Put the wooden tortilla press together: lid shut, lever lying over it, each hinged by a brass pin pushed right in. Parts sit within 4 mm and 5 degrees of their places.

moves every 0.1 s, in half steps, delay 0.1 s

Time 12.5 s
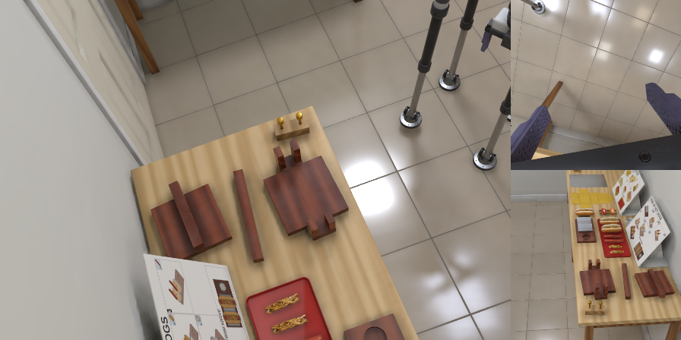C562 R615801468500600500577500436110e694765506

hold
B502498500
B506494500
B513488500
B520482500
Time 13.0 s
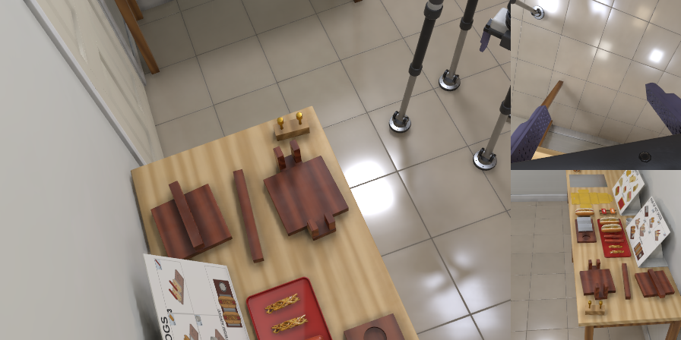C562 R611801468500600500577500436110e691765505

B526476500
B532471500
B537466500
B542462500
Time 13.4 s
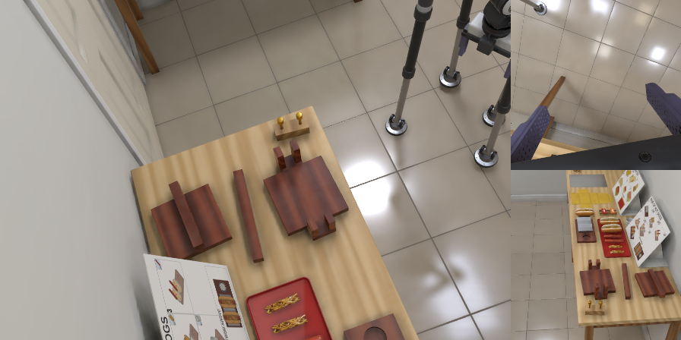C562 R597801466500600500577500436110e675765503

B545459500
B547456500
B549455500
B550454500
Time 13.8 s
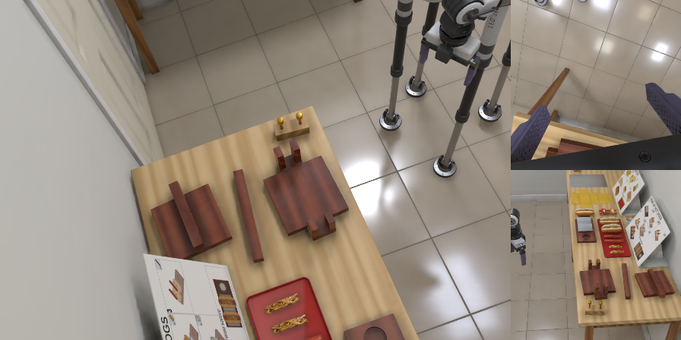C562 R571801462500600500577500436110e650765500

B549455500
B548456500
B546458500
B543460500
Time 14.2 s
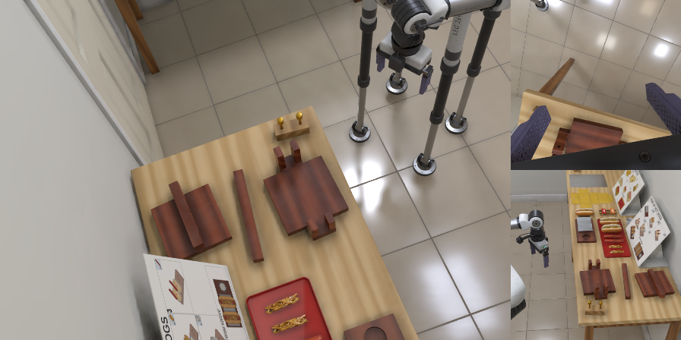C562 R545801459500600500577500436110e624765496

B539464500
B534468500
B529473500
B523479500
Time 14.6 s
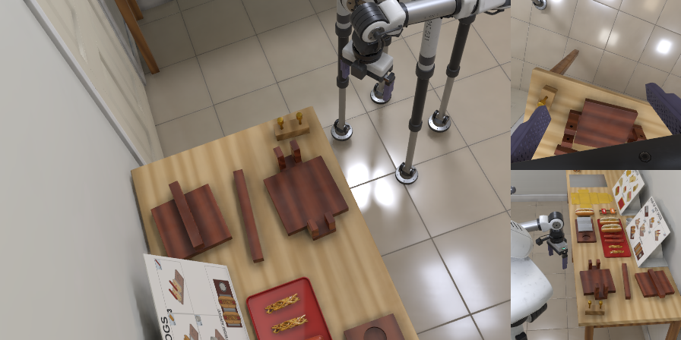C562 R526801456500600500577500436110e605765494

B517485500
B510491500
hold
hold
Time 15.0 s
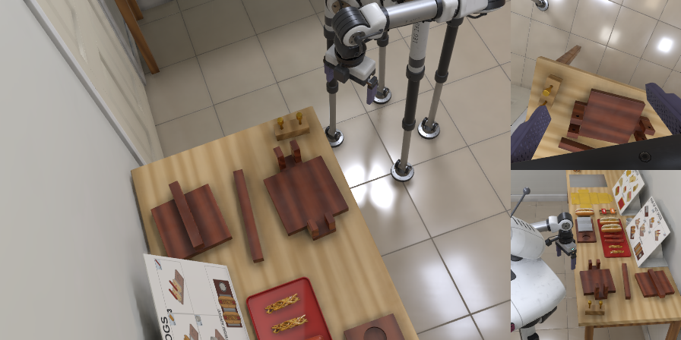C562 R519801455500600500577500436110e598765493

hold
hold
hold
hold
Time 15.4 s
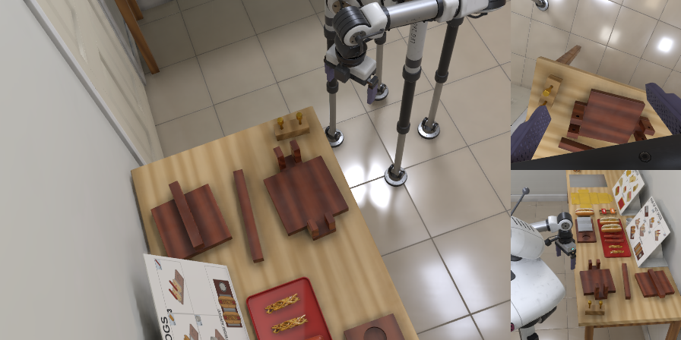C562 R520801455500600500577500436110e599765493

hold
R499500498498492501500
R496500498496480501500
R491502494493462500500
R487502492491448501500e493490497
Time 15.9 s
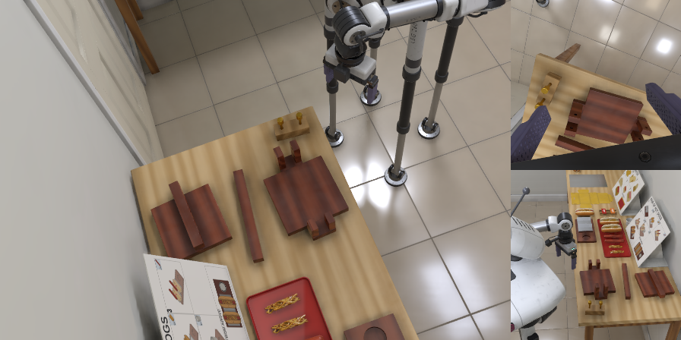C562 R519801455500600498582499443110e598763494

R479504488489438502500e489494488
R471506483488436503460e486502473
R462508480488434503460e480504460
R455508477487434506460e472500456
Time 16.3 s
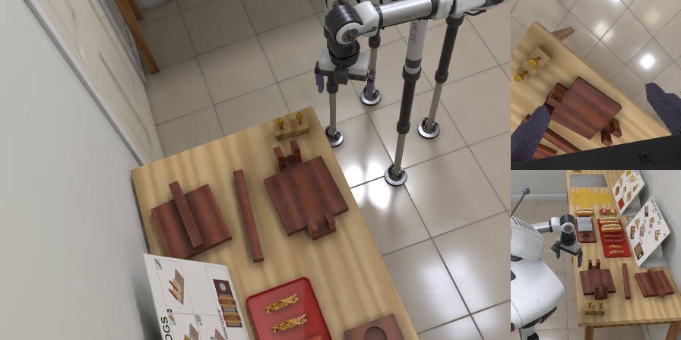C562 R514802451501599489599498488110e595763489

R448510473486434507500e464496452
R442510469487434509460e458496446
R437512468487434509464e450504435
R432512464486434512500e444496439
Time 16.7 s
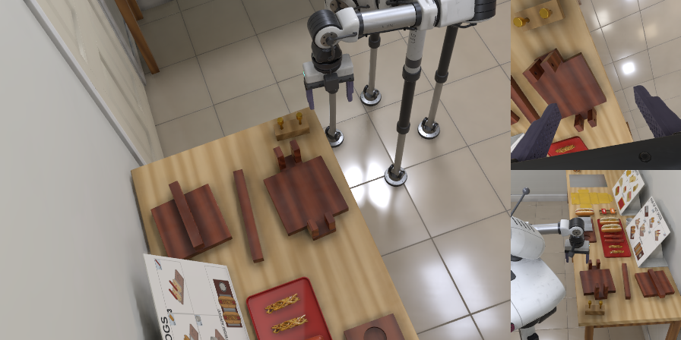C562 R503804445503598481594504533063e587762478

R426514463486436512500e436502435
R421514462485436513500e429490442
R417516460486436515500e423498441
R416516458484436516500e417502443
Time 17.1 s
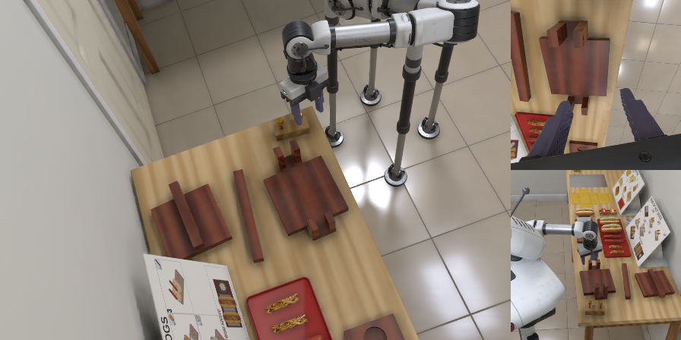C562 R487807438505596473570516570056e573761466

R413518458484436516500e411504445
R410518457482436517500e406516443
R407520457484438519500e406516451
R406522455485438520500e405510461
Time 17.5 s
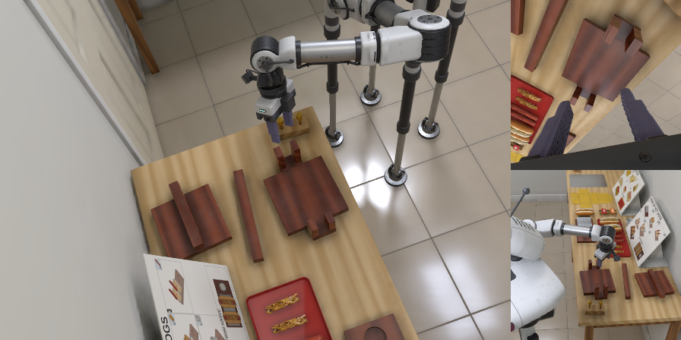C562 R472810430507594466537529588056e555764454

R408522454483438521500e403498472
R408522454480438521500e402500477
R409522456481440522500e400506481
R409524456481440522500e401512486
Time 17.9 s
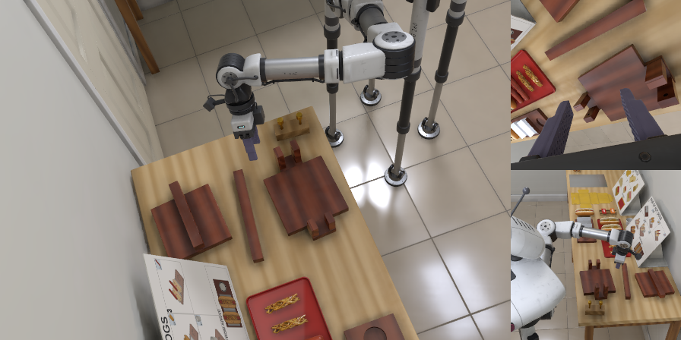C562 R451816420511590459488543590056e535764449

R411524455481440525500e403518489
R412524456479440526500
R417524457479442526500
R421526459479442526500
